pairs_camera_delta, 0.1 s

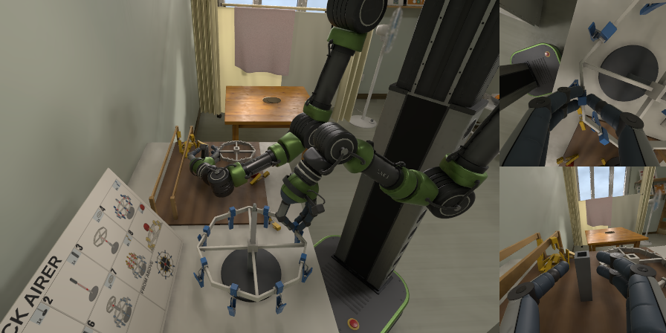R -173 -62 1084, -4 -51 86, 100 0 5, 40, tips 0 -29 145, 12 28 147, -12 28 147. L 116 145 705, 1 82 58, -95 19 -25, 5, tips 0 13 145, 12 -8 146, -12 -11 146. Base. Camera 662, 3 -81 -58

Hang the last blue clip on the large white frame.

R: position x=+0 y=+0 z=+0 grip=-1 index index_x=+0 index_y=+0 index_z=+0 middle middle_x=+0 middle_y=+0 middle_z=+0 | L: position x=+1 y=+4 z=+2 rotation rx=-0.4 ry=+0.2 rz=+0.3 grip=-5 thumb thumb_x=+0 thumb_y=-4 thumb_z=-1 index index_x=+0 index_y=+1 index_z=+0 middle middle_x=+0 middle_y=+6 middle_z=-2 | base forward=+0 left=+0 turn_left=+0.0
